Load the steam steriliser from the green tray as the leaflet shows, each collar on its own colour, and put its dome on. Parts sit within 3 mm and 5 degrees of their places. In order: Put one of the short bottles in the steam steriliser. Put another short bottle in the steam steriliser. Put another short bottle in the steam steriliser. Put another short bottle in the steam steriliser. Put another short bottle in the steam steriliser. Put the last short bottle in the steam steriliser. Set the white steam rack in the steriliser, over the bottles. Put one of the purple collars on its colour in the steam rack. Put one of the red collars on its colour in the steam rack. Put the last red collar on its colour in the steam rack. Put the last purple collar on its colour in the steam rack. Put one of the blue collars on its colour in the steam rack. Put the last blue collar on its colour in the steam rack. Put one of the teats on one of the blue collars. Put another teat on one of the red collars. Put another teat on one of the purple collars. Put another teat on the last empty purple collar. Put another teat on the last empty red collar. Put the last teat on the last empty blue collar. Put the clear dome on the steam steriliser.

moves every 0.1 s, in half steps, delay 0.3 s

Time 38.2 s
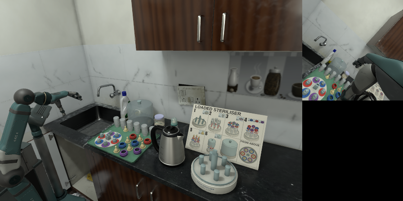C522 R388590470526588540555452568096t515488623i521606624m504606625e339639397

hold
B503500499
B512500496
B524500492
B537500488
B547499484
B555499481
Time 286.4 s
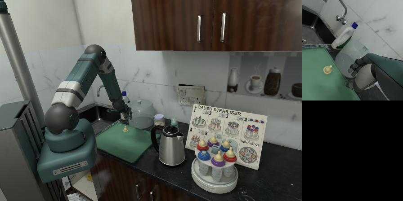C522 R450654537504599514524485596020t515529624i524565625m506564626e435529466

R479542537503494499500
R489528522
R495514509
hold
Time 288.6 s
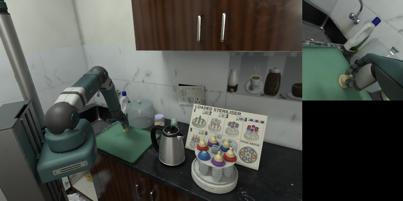C522 R441676552503599516517484597013t515533624i524562625m506560625e432551475

Rt500504500i500496500m500496500
Rt499499500i500496500m500501500
Ri499495500
Rt500504499i499499500m500497499
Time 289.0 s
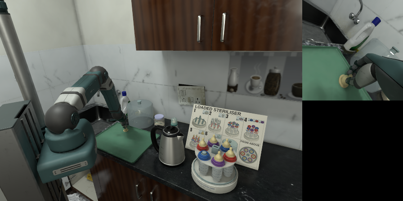C522 R441676552503599516517484597006t516536625i524557625m506556626e432551475

Ri499501499
hold
Rm500498499
Ri500499500
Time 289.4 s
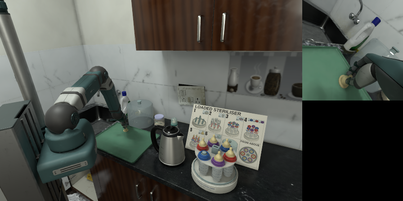C522 R441676552503599516517484597005t515536625i524555626m506556625e431551475

hold
R500498500
R500486500
R501470498
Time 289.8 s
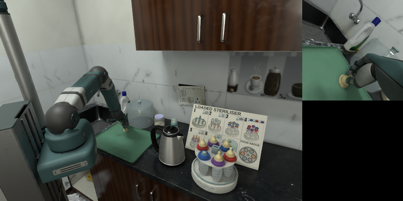C522 R441676552503599516517484597005t515537625i524557625m507556626e432551475

R509452492500502500500
R518440483500504500500
R536430467500508500500
R551424453500512500500
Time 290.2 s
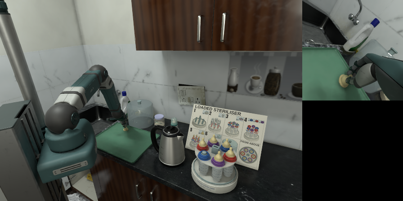C522 R441672552503599516517484597004t516537625i524557625m507556626e432546474

R562424445498514499500
R566428439498514499500
R567432436498516499500
R568434434498516499500
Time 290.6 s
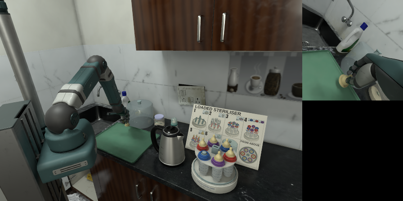C522 R451655543504599516524484596004t516537625i524557625m507556625e436530466

R570438432498518499500
R573440431500518500500
R574444427500520500500
R575446425498520499500
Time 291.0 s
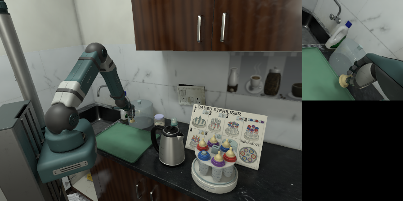C522 R462643531505599515533484593004t516537625i524557625m507556625e441516455

R575450424498520499500
R575452424498522499500
R576456422498522499500
R578458420498524499500
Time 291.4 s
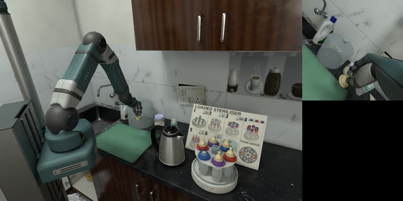C522 R477631516507599515546484587004t516537625i524557625m507556625e444506442

R580462417498524499500
R578466416498524499500
R578470416498524499500
R578474414500526500500
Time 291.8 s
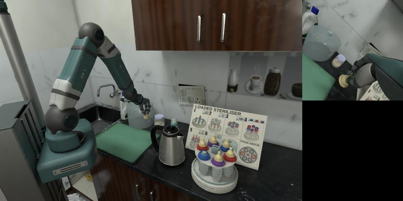C522 R492622500509599513559484579004t516537625i524557625m507556625e446499430

R581476413500526500500
R582480411498526499500
R580486408498526499500
R580488408498526499500
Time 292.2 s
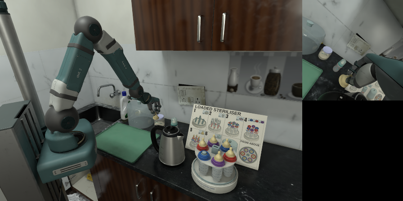C522 R507616483511599511573484567004t516537625i524557625m507556625e448495420

R580494408498526499500
R581498406499526497500
R579506406499526497500
R577510405498524499500
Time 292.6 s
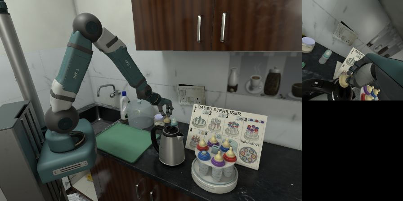C522 R523613466513599509584485553004t516537625i524557625m507556625e451495414

R576516407498524499500
R575524406500524500500
R572532408500522500500
R569538411498520499500
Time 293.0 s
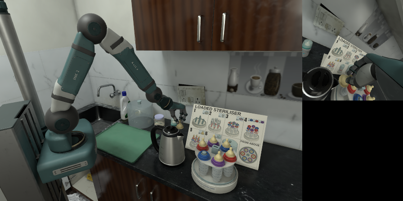C522 R538614447514599506592485537004t516537625i524557625m507556625e458497409

R561544421499518497500
R549546432501514498500
R534540452500510500500
R520530471500506500500
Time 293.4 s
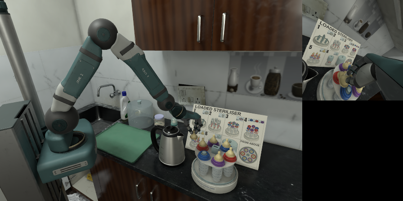C522 R554622428515599504597485521004t516537625i524557625m507556625e469503405

R509516484
hold
hold
hold
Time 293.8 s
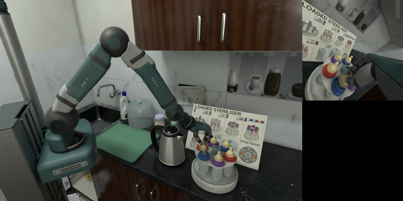C522 R559629421515599503598485516004t516537625i524557625m507556625e475508403

hold
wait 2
R503506499
R504512499500500500500
R504516499
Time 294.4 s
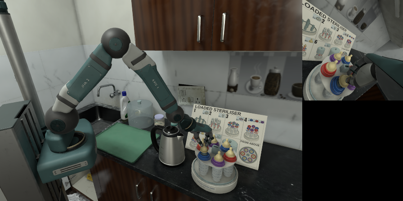C522 R559629421515599503597485516004t516537625i524557625m507556625e475508403

R502516501
R500514500
R498512499
R501508496
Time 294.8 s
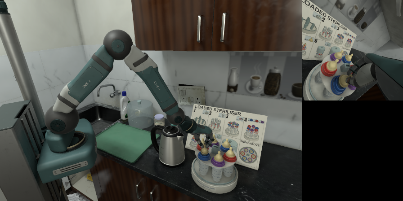C522 R560632421515599503597485516004t516537625i524557625m507556625e477510403

hold
hold
hold
R499500502
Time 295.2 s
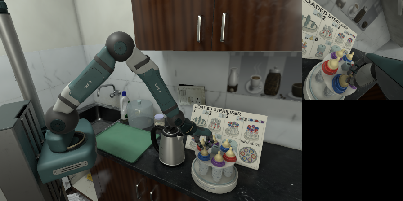C522 R560633420515599502597485516004t516537625i524557625m507556625e478511403

hold
hold
hold
hold
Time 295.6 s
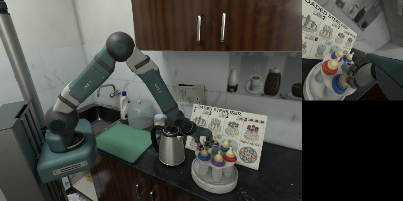C522 R560633421515599503597485516004t516537625i524557625m507556625e478511403

R500498500t500501500m500499500
Rt500499500i500499500m500499500
R498498499t500498500i500502500m500502500
Rt500496500i500505500m500505500
R500498500t500493500i500508500m500509500
Rt500495500i500506500m500507500
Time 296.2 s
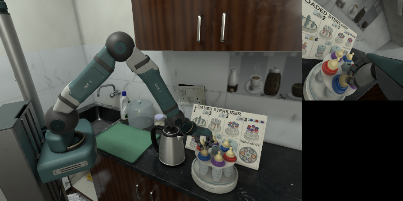C522 R559633421515599503597485516006t516535625i524557625m507556626e478511403

Ri500503500
Rm500501500
R500494500
R500482500
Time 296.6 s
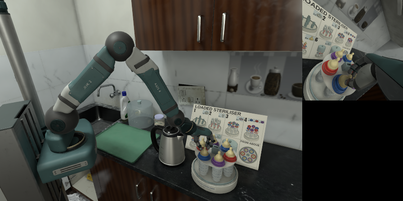C522 R559633421515599503597485516019t515530625i524564625m507564626e478511403

R496466507500498500500t500489500i500511500m500510500
R486454523500494500500t500487500i500513500m500513500
R474454548500490500500
R459466573500484500500i500505500
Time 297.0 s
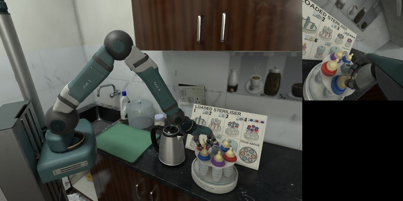C522 R559629421515599503597484516023t515528625i524566625m507566626e475509403

R452478590500480500500
R448488597499478502500
R449492599499478502500
R446494600499478502500
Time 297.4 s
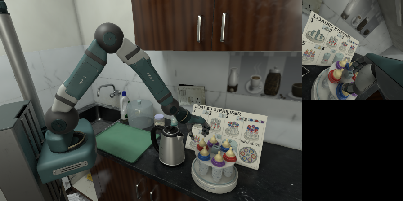C522 R552622435515599504595484527045t515517625i524577625m507577626e468503407

R446494600500478500500
R446496600499478502500
R446498602499476502500
R446500602499476502500
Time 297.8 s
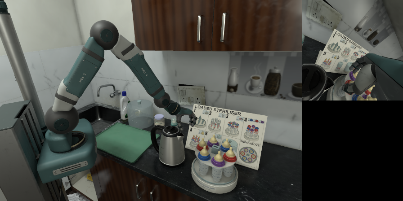C522 R541620454514599506589485542045t515517625i524577625m507577626e463501414

R444502600499478502500
R444500602499478502500
R444500602500478500500
R444500600500478500500
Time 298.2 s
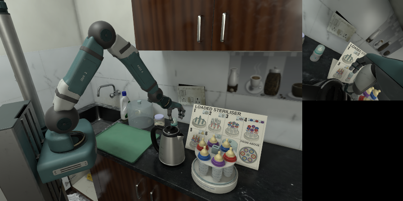C522 R529620477511599507580487558045t515517625i524577625m507577626e459502422

R444502600499478502500
R444502600499478502500
R444502600499480502500
R444502600500480500500
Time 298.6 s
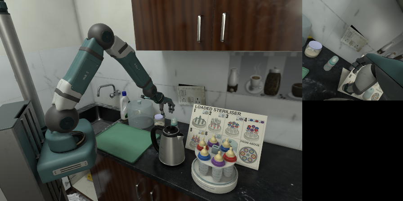C522 R519620495510599508571488569045t515517625i524577625m507577626e456504430

R444502600500480500500
R444502600499480502500
R444502600499482502500
R443502597500482500500
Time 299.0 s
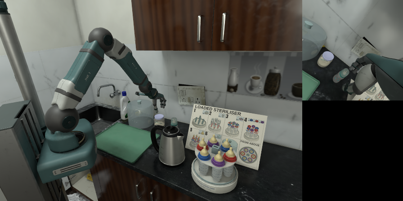C522 R507621518508599508558489580045t515517625i524577625m507577626e453507439

R443502597500482500500
R443502597500484500500
R445504598500484500500
R445504598500484500500
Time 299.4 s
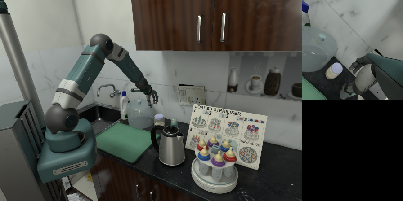C522 R497622536506600508549490587045t515517625i524577625m507577626e450513448

R446504596500486500500
R444504595500486500500
R444506595500486500500
R446510596502486501500
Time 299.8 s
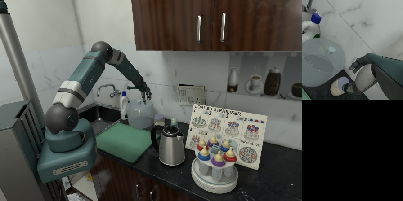C522 R486622556505600507539491592045t515517625i524577625m507577626e446523458

R450514589502488501500
R456518578502490501500
R467520557
R481522534502496501500
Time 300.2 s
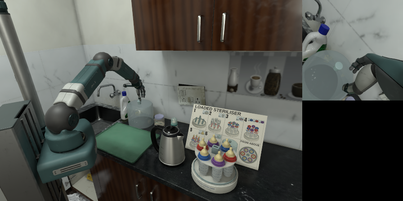C522 R475625576504600507530492595045t515517625i524577625m507577626e443537468

R491518516
R496510505
hold
hold
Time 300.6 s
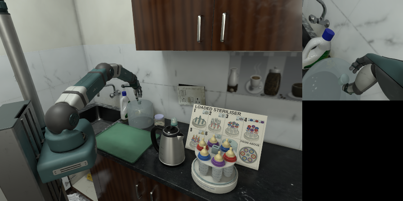C522 R470629584504600507526492596045t515517625i524577625m507577626e441548472

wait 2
R503508499
R503518499
R503530499
R503536499t500508500i500495500m500494500
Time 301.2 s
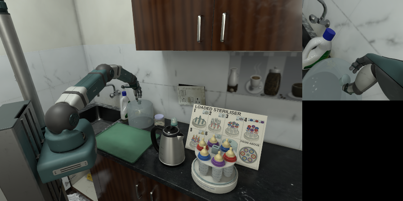C522 R470630584504600508527491596045t515517625i524577625m507577626e441548472

R500532500
R500522500i500495500m500494500
R501512498t500506500i500495500m500494500
R501504498t500505500i500495500m500494500
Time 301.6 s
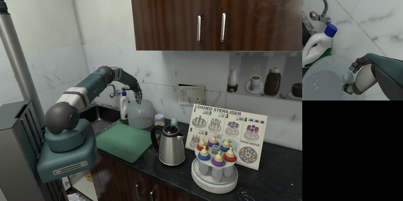C522 R470636584504600508527492596036t515522625i524573625m507573626e441552473

Rt500505500i500495500m500494500
Rt500505500i500494500m500499500
Rt500501499i500499500m500498499
Rt500509497i499496499m500495498
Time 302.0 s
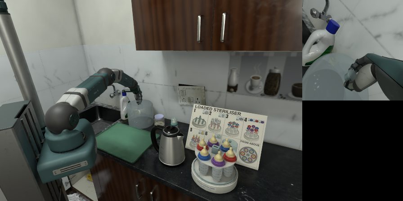C522 R470638584504600508527491596025t516528625i524568626m507567626e441553473

Rt501516495i499493498m499491497
Ri499493498
R500496500i499493498
R500490500m500492497
R500478500
R500464500t501516495
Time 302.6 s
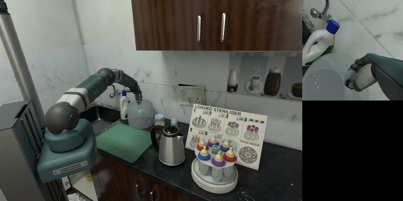C522 R470638584504600508527492596021t515530624i524566625m506566625e441553473

R501452498
R499436496t501518495i499492498m500491497
R498422493t502520493i499491497m500490496
R495410488m500489496
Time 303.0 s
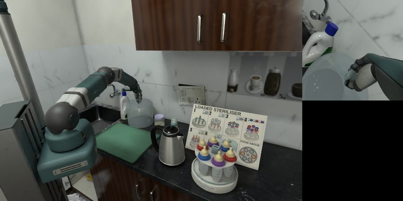C522 R470633584504600508527491596021t515530624i524566625m506566625e441549473

R492402479
R489398463503500499500m499489496
R488400448
R493406432
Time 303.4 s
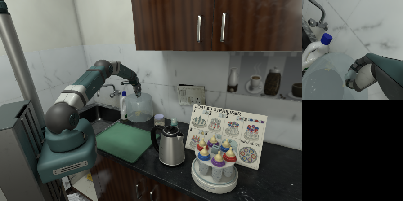C522 R469614582504600508527491596020t516530624i524565625m507566625e440536468

R498418422500504500500
R506430410502506501500
R513440403503506499500
R522450400503508499500
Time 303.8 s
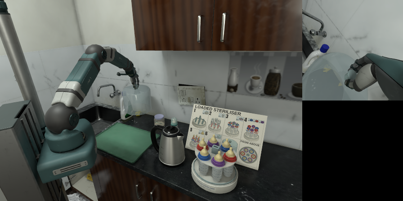C522 R468597571505599510527489596020t516530624i524565625m506565625e437515456

R533456399502512501500
R543462400500514500500
R551466401501514498500
R557470403503516499500
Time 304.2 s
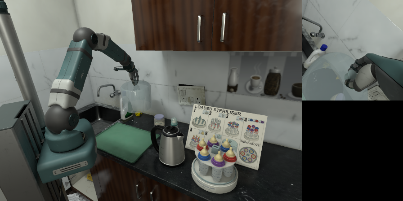C522 R471585551506599513532486594020t516530624i524565625m506565625e434500438

R563470405503518499500
R566472406503520499500
R570474409503520499500
R573476410503520499500
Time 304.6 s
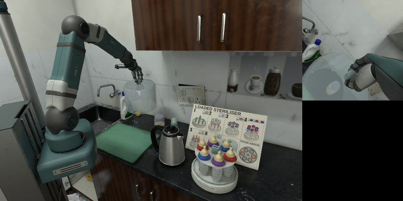C522 R481579531508599514542484589020t516530624i524565625m506565625e433492423

R577478412503522497500
R581480413503522497500
R582480415501522496500
R582480415501524496500
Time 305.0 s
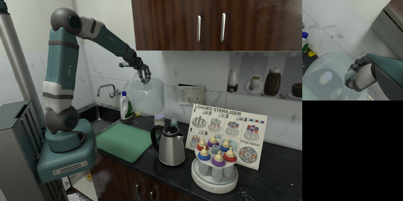C522 R495573513512598515554481582020t516530624i524565625m506565625e431488412

R583482413503524497500
R585482414503524497500
R585486414501524496500
R585488414501524496500
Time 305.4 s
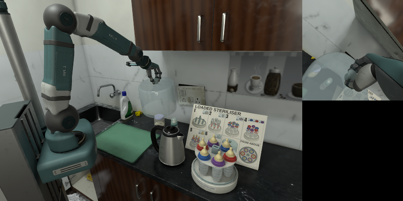C522 R513569494517597515568478570020t516530624i524565625m506565625e430487406

R583490413501524496500
R582492411501524496500
R582494409501524496500
R580500408501524496500
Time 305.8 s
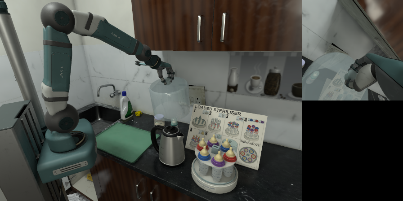C522 R527567479520597514577475559020t516530624i524565625m506565625e432487404

R576504407501524496500
R573508404501524496500
R568514402501522496500
R559522402499522497500
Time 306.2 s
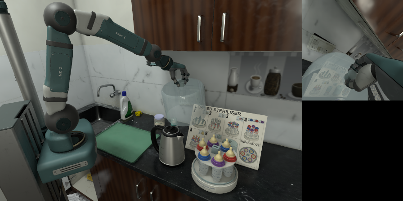C522 R543566461524596511585473545020t516530624i524565625m506565625e436488402

R552528403499520497500
R539532412499518497500
R525534424501516498500
R513532439501512498500
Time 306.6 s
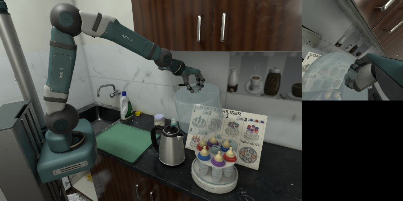C522 R556570442527596508591472531020t516530624i524565625m506565625e442489401

R507528452499508497500
R502524467498506499500
R500518479500504500500
R499508489
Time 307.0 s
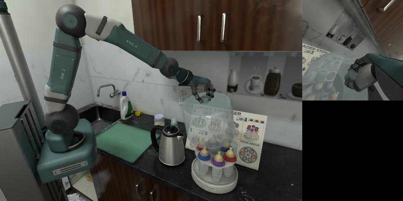C522 R560577427529596505593471521020t516530624i524565625m506565625e445490399

hold
hold
hold
hold
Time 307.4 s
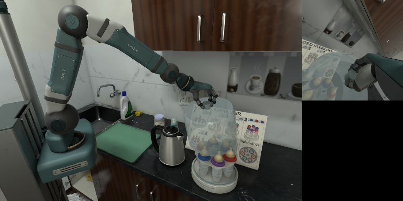C522 R560580425529596504594471520020t516530624i524565625m506565625e446490399

hold
hold
R502504492500502500500
R506508487
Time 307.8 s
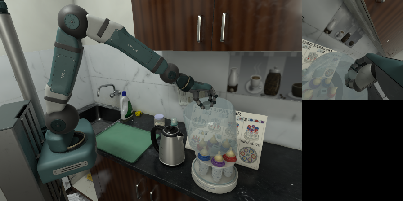C522 R560580424529596504594471520020t516530624i524565625m506565625e446490399

R510512489500502500500t501520494i498491498
R513516494499502502500
R519528500498500506500
R525538506498498508500
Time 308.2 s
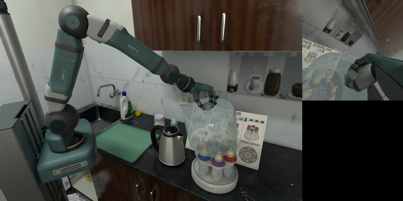C522 R561581423529596504594471519020t516530624i524565625m506565625e448491399

R530548510498498508500
R532552511497498510500
R530556510496498511500
R529558509494496511500
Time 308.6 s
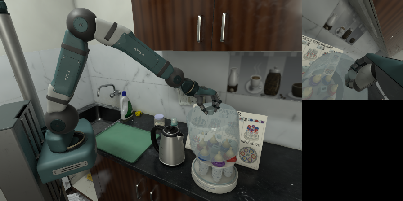C522 R566588423525597503595475519020t515530624i524565625m506565625e456495400

R525558508495496509500
R522558509497498510500
R520560509497498510500
R517560506497498510500
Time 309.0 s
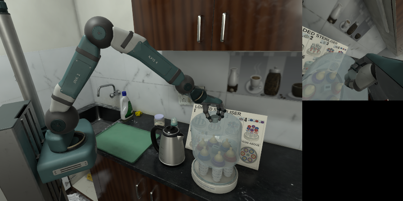C522 R572602425516599499596485522020t515530624i524565625m506565626e467502402

R510558503
R502554501499500502500
R500540500
R500528500
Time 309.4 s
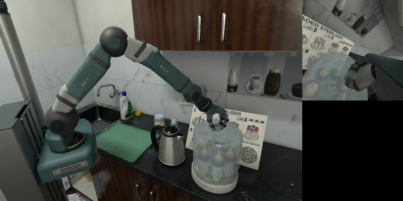C522 R576614427509600498597492524020t515530624i524565625m506565626e476510404

R500520500
R498518499
R498516499
R498514499
